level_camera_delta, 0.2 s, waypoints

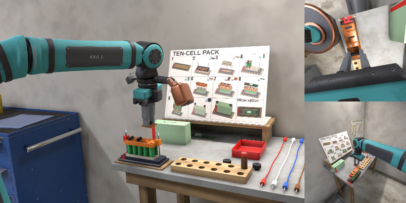R -28 261 1024, -4 99 12, 52 -8 85, 25. Base. Camera 412, -1 19 98, 100 7 0

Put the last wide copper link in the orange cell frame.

R499538500500500500493 B500500500
